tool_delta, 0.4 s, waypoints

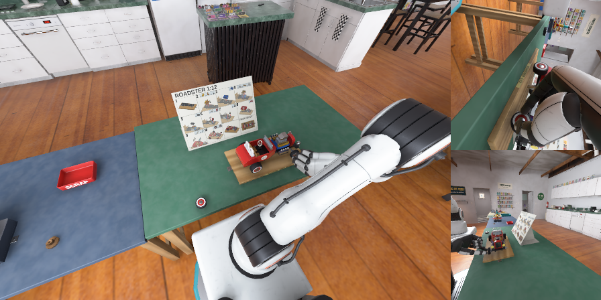R 355 686 489, -32 47 82, -93 1 -37, 4, tips 22 48 176, 22 85 178, 9 62 105, -14 57 94, -31 55 85. Base. Camera 733, 0 79 62, 100 0 0

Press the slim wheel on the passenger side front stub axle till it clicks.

R494500513500499501501t498499501i500500500m500500500r500500500l501500499 B500500500
